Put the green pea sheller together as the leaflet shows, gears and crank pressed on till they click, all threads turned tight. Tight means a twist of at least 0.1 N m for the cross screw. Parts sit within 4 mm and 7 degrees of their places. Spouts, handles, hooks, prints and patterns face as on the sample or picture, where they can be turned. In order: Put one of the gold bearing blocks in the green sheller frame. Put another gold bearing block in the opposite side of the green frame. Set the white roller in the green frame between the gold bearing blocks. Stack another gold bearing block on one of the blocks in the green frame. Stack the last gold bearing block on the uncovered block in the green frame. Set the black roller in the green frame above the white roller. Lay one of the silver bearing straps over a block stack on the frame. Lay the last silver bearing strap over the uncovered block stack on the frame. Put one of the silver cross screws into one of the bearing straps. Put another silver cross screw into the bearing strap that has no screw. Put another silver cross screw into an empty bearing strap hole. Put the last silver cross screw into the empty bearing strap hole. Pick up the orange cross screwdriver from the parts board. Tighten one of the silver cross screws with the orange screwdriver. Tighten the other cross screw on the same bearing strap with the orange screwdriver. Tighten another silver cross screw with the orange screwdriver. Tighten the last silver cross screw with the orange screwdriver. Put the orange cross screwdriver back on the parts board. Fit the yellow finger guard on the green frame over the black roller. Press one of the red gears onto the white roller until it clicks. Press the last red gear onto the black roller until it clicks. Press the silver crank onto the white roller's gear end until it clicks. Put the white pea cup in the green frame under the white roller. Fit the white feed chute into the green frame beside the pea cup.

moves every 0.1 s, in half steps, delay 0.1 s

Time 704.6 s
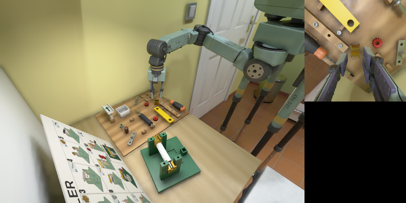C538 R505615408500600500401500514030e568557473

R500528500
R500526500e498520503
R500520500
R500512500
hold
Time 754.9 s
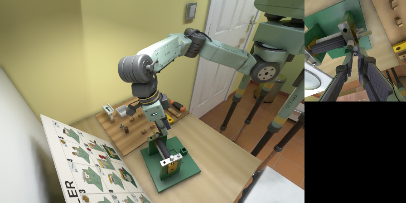C538 R509598334532595502493500600010e541547407

hold
hold
hold
hold
R500480500
R500460500
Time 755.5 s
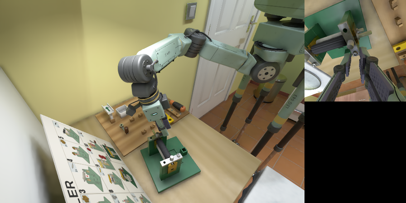C538 R509595334532595502493500600016e541547407

R500454500
R500460500
R498478499
R500492500
hold
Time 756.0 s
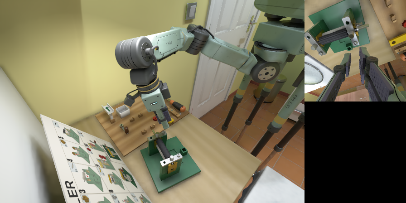C538 R509589334532595502493500600016e542543405

hold
hold
B500506500
B500515500
B500522500
B500523500
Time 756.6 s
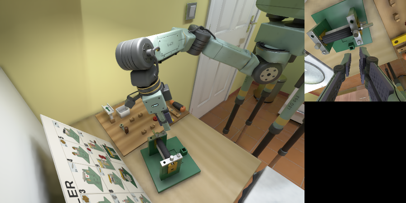C538 R511589329532595502493500600016e544543400

B500517500
B500507500
hold
hold
hold
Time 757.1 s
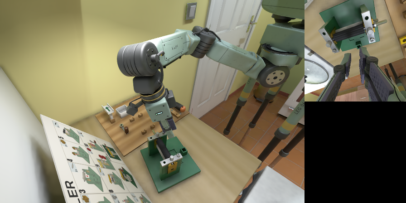C538 R512589325532595502493500600016e545543396

hold
hold
R501500503500498500500
R503502507498488503500
R505504515494474506500
R508508526491458507500
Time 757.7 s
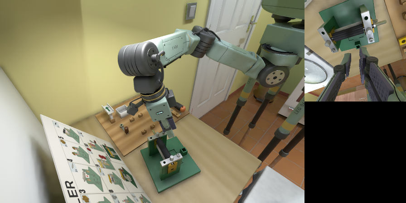C538 R512589326531595503486501599016e545543398

R511510532489444510500
R512512535487438511500
R514510536487436511500
R512512538487438511500
R514512536487438511500
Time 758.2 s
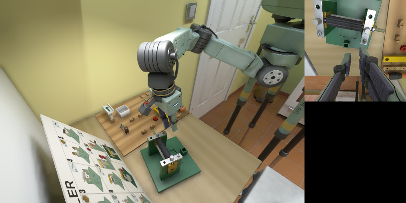C538 R516592336517598505432508573016e546544413

R514512536488436512500
R512510535488436512500
R514512536489436510500
R512512538491436511500
R512512538493436512500
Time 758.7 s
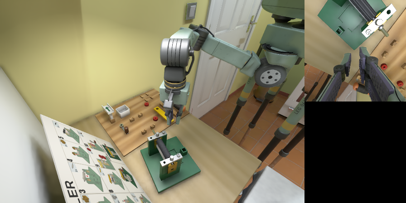C538 R519595345504600501403504525016e550548429

R514512536495434513500
R514510536497436512500
R514512539499434513500
R514512536499434513500
R514512536501436514500
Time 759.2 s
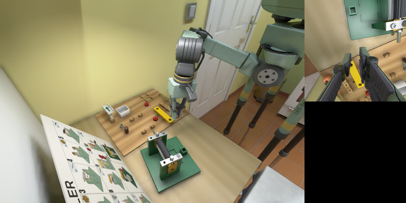C538 R523598355492600496407491463016e555555444

R514512536502436515500
R512510538504436516500
R512512538505436519500
R514512536507438520500
R514510536508436521500
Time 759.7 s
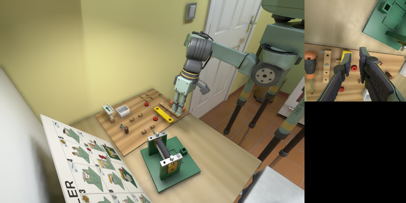C538 R527602365479597490448480417016e564563458

R514510536508436521500
R514512536510438522500
R514512536510438522500
R515512534510438522500
R514512536510440522500
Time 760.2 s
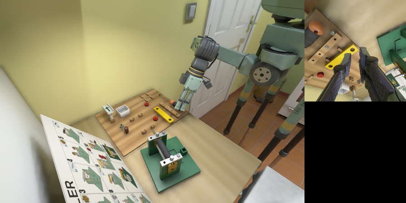C538 R531605375466592482509484402016e578573471

R512512535510440522500
R513514533510440522500
R511530528508452518500e562562525
R508546518505466512500
R504548509503482507500
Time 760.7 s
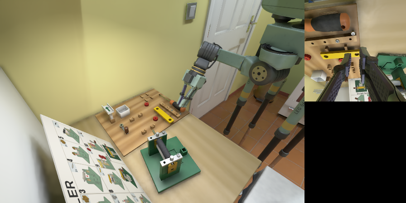C538 R534611384461587470558498419016e596588480

R502540504
R500524500
R500508500500500500500
hold
hold
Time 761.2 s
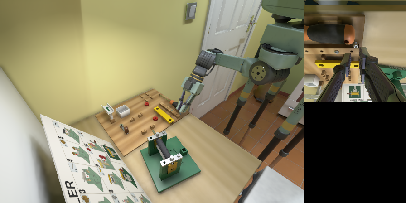C538 R534618385461586469562500422016e599592480

R500510500498500503500
R500520500496500507500
R503520499495500504500
R503516499496500502500
R500514500
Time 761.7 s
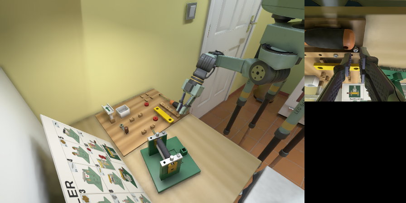C538 R535621384458584466562500422016e603597481

R500512500
hold
R500502500
R500500500500500500493
hold
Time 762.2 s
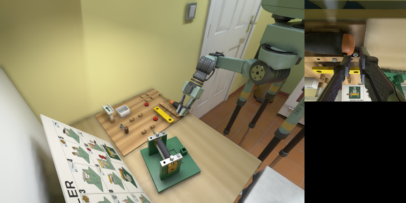C538 R535623385457584466562500422016e604598480

hold
hold
hold
hold
R500480500
R499458497
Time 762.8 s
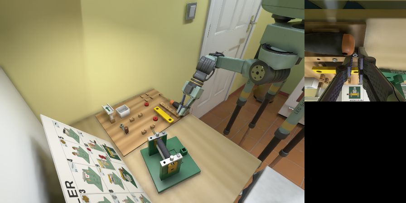C538 R535620384457584466562500422010e603597481

R489438484500508500500
R477430468500518500500e420440478
R463440445500528500500e390432458
R452456427500536500500e373428436
R448464420500538500500
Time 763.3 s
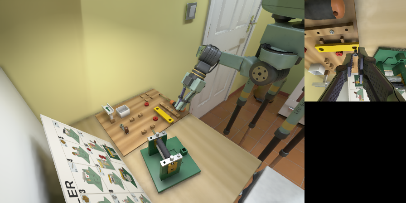C538 R527606373452584475546500411010e579581472

R445464416499540502500
R447464417501542503500
R447464417500542500500
R446466419499540502500e425450379
R448466420499540502500e442448379
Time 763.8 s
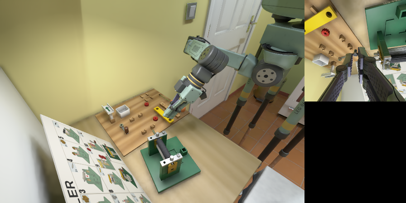C538 R512596350446584495509500400010e552562442

R448466420500540500500e460428379
R450470424500540500500e475432382
R453484430499536502500e478464389
R463504445499528502500e482494413
R477524468499516502500e489510449
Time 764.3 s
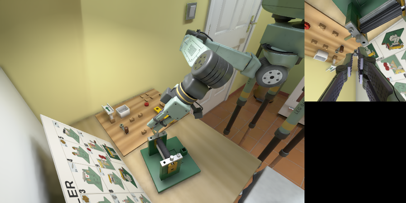C538 R499590330448584514474500404010e544550411

R492534490
R497526501499500502500
hold
hold
hold
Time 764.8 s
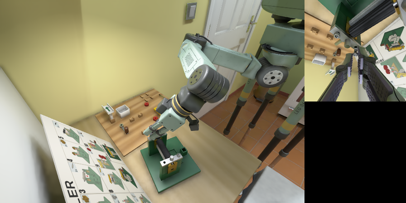C538 R498595329448584515472499404010e543552409

R500502500
R501504498
R502506497
R501508498
R500510500
R500510500
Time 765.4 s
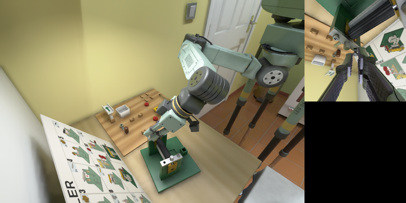C538 R498597329448584515472500404010e543553409

R500510500
R500508500
R500504500501500498500
hold
R500500500500500500500
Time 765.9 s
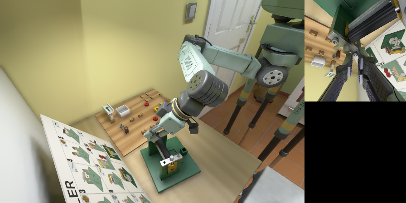C538 R498598329448584515472500404010e543553409

hold
hold
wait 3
R500500500500500500506
hold
hold
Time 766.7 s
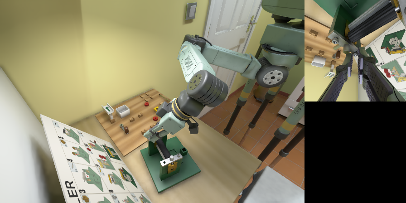C538 R498598329448584515472500404012e543553409

hold
hold
hold
R500480500
R502460504
R511454525497504493500
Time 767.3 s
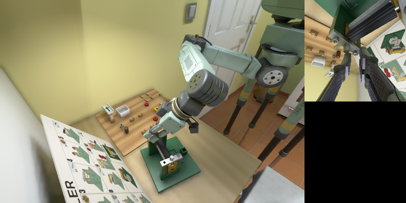C538 R498596329448584515472500404016e543551409

R520460549494508487500
R527490572492510482500
R535520586492512479500e524494584
R537534594490514478500e530502595
R538534592490514478500
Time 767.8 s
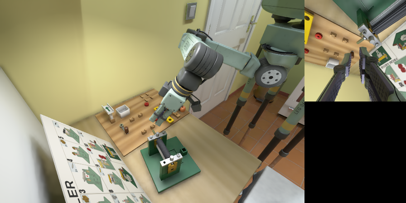C538 R507593349463592513462497407016e549550428

R538536592489514475500e537516590
R538536592489516475500e549502590
R538532592491514476500
R540534593491514476500
R538534592489514475500
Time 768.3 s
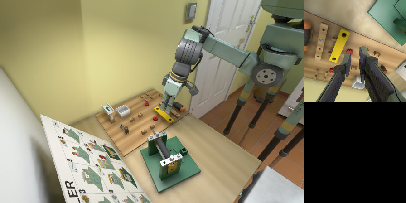C538 R516601371483598507451498413016e561555452

R536536589490514478500
R529542568492510482500
R521548547497506486500
R511550525500504493500
R502542508499502497500
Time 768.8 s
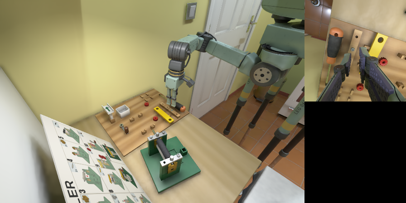C538 R524613390500600500443500418016e572566466

R499522502
hold
R500500500
hold
R500502500
R500510500
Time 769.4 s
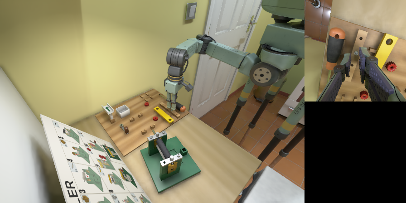C538 R524617391500600500442500418016e572567466

R499518497
R499520497
R500518500
R500514500
R500512500
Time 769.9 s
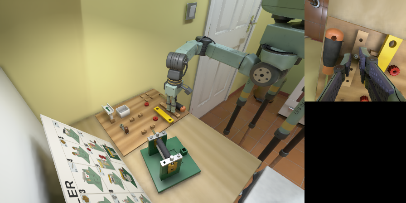C538 R524622390500600500442500418016e572570466

R500508500
hold
R500502500500500500492
hold
hold
hold
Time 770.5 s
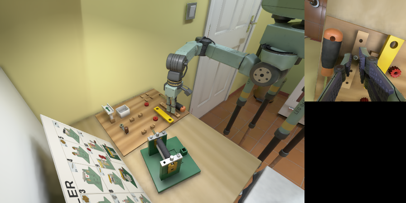C538 R524623390500600500442500418009e572570466

R500502500500500500497
hold
hold
R500482500
R499460497
